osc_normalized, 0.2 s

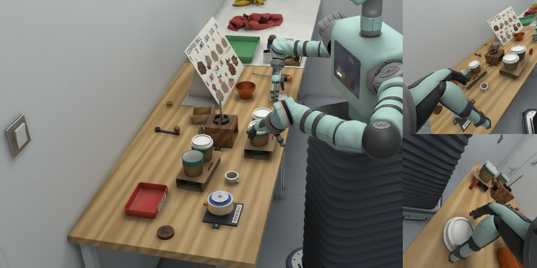R 109 -557 33, -10 8 -99, 63 78 0, 81, tips 12 -10 103, 18 87 105, 3 90 105. L 386 115 261, -25 -24 -94, -71 71 0, 81, tips 12 11 103, 18 -89 104, 3 -90 105. Base. Camera 826 1443 1182, -15 -83 -54, -97 21 -6

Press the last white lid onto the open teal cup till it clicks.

[0.000, -0.002, -0.064, 0.000, 0.000, 0.000, -1.00, 0.000, 0.000, 0.000, 0.000, 0.000, 0.000, 0.000, 0.000, 0.000, 0.000, 0.000, 0.000, 0.000, 0.000, 0.000, -1.00, 0.000, 0.000, 0.000, 0.000, 0.000, 0.000, 0.000, 0.000, 0.000, 0.000, 0.000, 0.000]
